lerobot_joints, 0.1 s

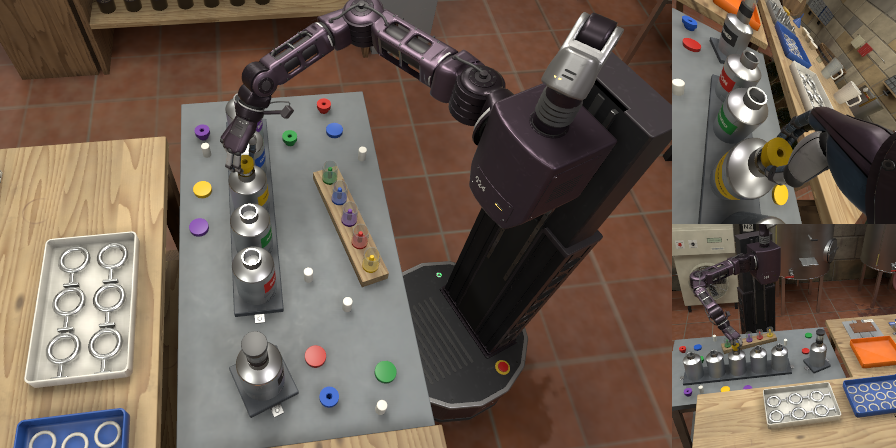R joints 90 79 -104 86 110 -43 -32, 492 -401 205, 0 0 -100, 88 48 0, 34, tips 13 15 104, 20 62 105, 6 62 105, -9 35 47, -18 35 43. Torso joints 702. Base. Camera 715 400 1250, -27 -45 -85, -88 47 4
{"j1.pos": 90.1, "j2.pos": 78.8, "j3.pos": -104.0, "j4.pos": 86.1, "j5.pos": 109.6, "j6.pos": -42.7, "j7.pos": -31.8, "grip.pos": 42, "thumb_x.pos": 13.0, "thumb_y.pos": 15.2, "thumb_z.pos": 104.2, "index_x.pos": 19.6, "index_y.pos": 61.9, "index_z.pos": 105.4, "middle_x.pos": 5.6, "middle_y.pos": 61.9, "middle_z.pos": 105.0, "ring_x.pos": -8.7, "ring_y.pos": 35.1, "ring_z.pos": 47.1, "little_x.pos": -18.4, "little_y.pos": 34.9, "little_z.pos": 43.1, "t1.pos": 701.7, "forward.pos": 0.0, "left.pos": 0.0, "turn_left.pos": 0.0}

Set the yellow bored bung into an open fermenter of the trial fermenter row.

{"j1.pos": 87.8, "j2.pos": 78.3, "j3.pos": -104.3, "j4.pos": 85.4, "j5.pos": 110.6, "j6.pos": -40.3, "j7.pos": -33.2, "grip.pos": 24, "thumb_x.pos": 13.9, "thumb_y.pos": 30.1, "thumb_z.pos": 101.2, "index_x.pos": 19.0, "index_y.pos": 53.8, "index_z.pos": 103.2, "middle_x.pos": 5.5, "middle_y.pos": 54.8, "middle_z.pos": 103.0, "ring_x.pos": -8.9, "ring_y.pos": 35.2, "ring_z.pos": 46.8, "little_x.pos": -18.0, "little_y.pos": 35.0, "little_z.pos": 43.2, "t1.pos": 701.7, "forward.pos": 0.0, "left.pos": 0.0, "turn_left.pos": 0.0}
